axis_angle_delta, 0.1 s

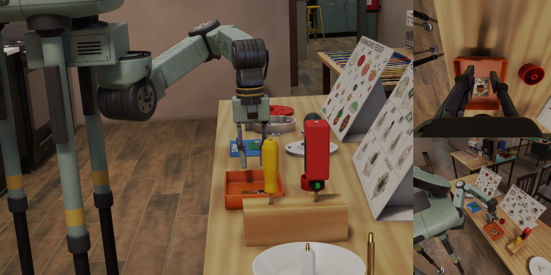R 521 -62 873, 0 -2 -100, 100 2 0, 32. Base. Camera 490 -1420 1291, -5 96 -26, 100 4 -6

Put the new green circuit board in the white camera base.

position: 0.5 6.7 0.4; rotation: 0.82 0.44 0.36 0.7
base: 0.0 0.0 0.0
